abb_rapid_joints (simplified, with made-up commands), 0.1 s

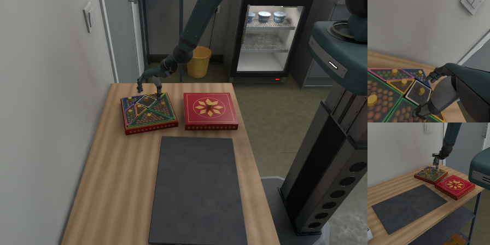R joints 21 74 83 -19 19, 673 -207 917, 17 14 -98, 81 -58 6, 78, tips 15 0 124, 23 92 126, 6 94 125. Torso joints 880. Base. Camera 604 692 1564, -6 -74 -67, -100 7 2
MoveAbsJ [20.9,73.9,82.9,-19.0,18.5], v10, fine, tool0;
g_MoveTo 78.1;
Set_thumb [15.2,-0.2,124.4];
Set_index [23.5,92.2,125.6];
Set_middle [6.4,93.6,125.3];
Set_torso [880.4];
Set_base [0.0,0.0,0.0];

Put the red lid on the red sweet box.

MoveAbsJ [21.3,72.1,91.9,-29.9,16.7], v500, fine, tool0;
g_MoveTo 56.5;
Set_thumb [15.2,11.8,124.4];
Set_index [23.5,81.2,125.7];
Set_middle [6.4,81.6,125.3];
Set_base [-0.1,0.0,0.0];
